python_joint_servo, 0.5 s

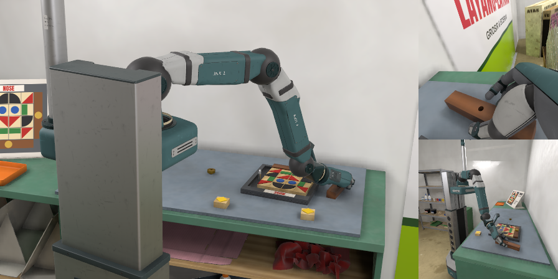R joints 27 84 75 -37 68, 705 -294 38, 76 23 -60, 25 -97 -5, 30, tips 15 16 124, 15 77 125, 6 44 74. Torso joints 810. Base. Camera -1081 -833 821, 82 47 -33, 51 -86 2
arm.servo_j([0.479, 1.460, 1.303, -0.653, 1.186])
arm.gripper.move(0.030)
arm.move_thumb(0.015, 0.016, 0.124)
arm.move_index(0.015, 0.077, 0.125)
arm.move_middle(0.006, 0.044, 0.074)
torso.move(0.810)
base.move(0.000, 0.000, 0.000)

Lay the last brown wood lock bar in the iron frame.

arm.servo_j([0.476, 1.464, 1.290, -0.636, 1.180])
arm.gripper.move(0.010)
arm.move_thumb(0.015, 0.030, 0.124)
arm.move_index(0.015, 0.063, 0.125)
